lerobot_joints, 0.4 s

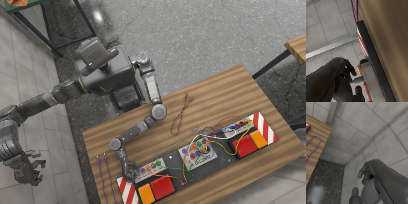R joints 133 87 -89 112 -102 96 -137, 423 -470 1042, 0 0 -100, 92 -38 0, 15, tips 17 26 107, 17 68 108, 6 43 74, -10 40 66, -22 39 59. L joints 84 -4 -90 77 -5 -86 17, 643 -72 892, 71 64 -30, -69 72 -10, 16, tips 17 -25 106, 17 -68 107, 6 -44 73, -10 -41 64, -22 -41 57. Torso joints 186. Base. Camera 553 95 1781, -30 9 -95, 41 91 -4
{"right_j1.pos": 132.8, "right_j2.pos": 86.9, "right_j3.pos": -89.1, "right_j4.pos": 111.8, "right_j5.pos": -102.3, "right_j6.pos": 95.5, "right_j7.pos": -137.5, "right_grip.pos": 15, "right_thumb_x.pos": 17.2, "right_thumb_y.pos": 25.9, "right_thumb_z.pos": 106.5, "right_index_x.pos": 17.1, "right_index_y.pos": 68.0, "right_index_z.pos": 107.8, "right_middle_x.pos": 6.3, "right_middle_y.pos": 43.1, "right_middle_z.pos": 74.3, "right_ring_x.pos": -9.8, "right_ring_y.pos": 40.1, "right_ring_z.pos": 66.0, "right_little_x.pos": -21.6, "right_little_y.pos": 38.9, "right_little_z.pos": 59.4, "left_j1.pos": 83.8, "left_j2.pos": -3.9, "left_j3.pos": -89.7, "left_j4.pos": 77.3, "left_j5.pos": -5.1, "left_j6.pos": -85.6, "left_j7.pos": 16.6, "left_grip.pos": 16, "left_thumb_x.pos": 16.7, "left_thumb_y.pos": -25.4, "left_thumb_z.pos": 105.9, "left_index_x.pos": 17.1, "left_index_y.pos": -68.4, "left_index_z.pos": 107.4, "left_middle_x.pos": 6.5, "left_middle_y.pos": -43.5, "left_middle_z.pos": 73.5, "left_ring_x.pos": -10.1, "left_ring_y.pos": -41.0, "left_ring_z.pos": 63.6, "left_little_x.pos": -22.1, "left_little_y.pos": -40.7, "left_little_z.pos": 57.4, "t1.pos": 185.9, "forward.pos": 0.0, "left.pos": 0.0, "turn_left.pos": 0.0}

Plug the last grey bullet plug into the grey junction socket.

{"right_j1.pos": 132.9, "right_j2.pos": 87.0, "right_j3.pos": -89.0, "right_j4.pos": 111.8, "right_j5.pos": -102.3, "right_j6.pos": 95.6, "right_j7.pos": -137.5, "right_grip.pos": 15, "right_thumb_x.pos": 17.3, "right_thumb_y.pos": 25.3, "right_thumb_z.pos": 106.7, "right_index_x.pos": 17.0, "right_index_y.pos": 68.0, "right_index_z.pos": 107.8, "right_middle_x.pos": 6.3, "right_middle_y.pos": 43.1, "right_middle_z.pos": 74.2, "right_ring_x.pos": -9.9, "right_ring_y.pos": 40.1, "right_ring_z.pos": 65.7, "right_little_x.pos": -21.2, "right_little_y.pos": 38.8, "right_little_z.pos": 58.5, "left_j1.pos": 87.3, "left_j2.pos": -7.6, "left_j3.pos": -87.9, "left_j4.pos": 80.8, "left_j5.pos": -2.0, "left_j6.pos": -92.7, "left_j7.pos": 14.0, "left_grip.pos": 16, "left_thumb_x.pos": 16.8, "left_thumb_y.pos": -25.5, "left_thumb_z.pos": 105.8, "left_index_x.pos": 17.1, "left_index_y.pos": -68.8, "left_index_z.pos": 107.3, "left_middle_x.pos": 6.5, "left_middle_y.pos": -43.5, "left_middle_z.pos": 74.5, "left_ring_x.pos": -10.1, "left_ring_y.pos": -41.0, "left_ring_z.pos": 65.6, "left_little_x.pos": -22.1, "left_little_y.pos": -39.7, "left_little_z.pos": 58.4, "t1.pos": 185.1, "forward.pos": 0.0, "left.pos": 0.1, "turn_left.pos": 0.0}
